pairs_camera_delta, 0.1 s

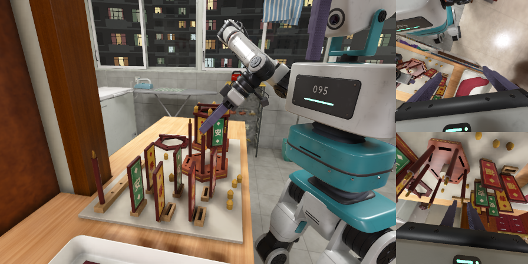R 23 -17 691, -64 67 37, -18 33 -92, 31. L 230 -119 300, -1 94 34, 30 33 -90, 128. Base. Camera 442, 1 -94 -34

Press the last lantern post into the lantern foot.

R: position x=-13 y=-15 z=-17 rotation rx=+0.0 ry=-1.9 rz=-0.7 grip=+9 | L: position x=+0 y=+0 z=+0 | base forward=+0 left=+0 turn_left=+0.0
